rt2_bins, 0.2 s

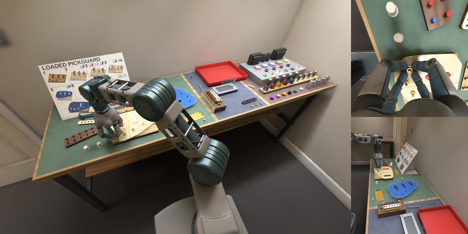R 537 338 45, 0 0 -100, 70 -71 0, 21, tips 0 -20 158, 20 0 158, 0 20 158, -19 0 157. Base. Head -13 47. Camera 18 145 647, 67 -16 -73, -23 -97 0

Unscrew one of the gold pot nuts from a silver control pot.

0 128 128 128 128 128 38 222 128 128 128 128 128 128 128 128 128 128 128 128 128 128 128 128 128
